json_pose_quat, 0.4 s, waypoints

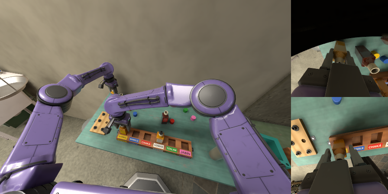R 383 158 834, 0 0 -100, -14 -99 0, 60. L 666 306 826, 0 0 -100, -49 -87 0, 38. Base. Head 5 46. Camera 131 8 1360, 69 6 -72, 9 -100 0
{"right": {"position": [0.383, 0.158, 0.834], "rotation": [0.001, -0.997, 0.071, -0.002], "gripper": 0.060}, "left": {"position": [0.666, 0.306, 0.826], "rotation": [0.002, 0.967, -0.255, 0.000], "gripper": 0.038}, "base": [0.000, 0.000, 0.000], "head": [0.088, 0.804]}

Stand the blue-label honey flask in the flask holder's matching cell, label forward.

{"right": {"position": [0.396, 0.134, 0.906], "rotation": [0.001, -0.999, 0.053, 0.001]}, "left": {"position": [0.626, 0.303, 0.875], "rotation": [0.001, 0.972, -0.233, 0.000], "gripper": 0.030}, "head": [0.090, 0.804]}
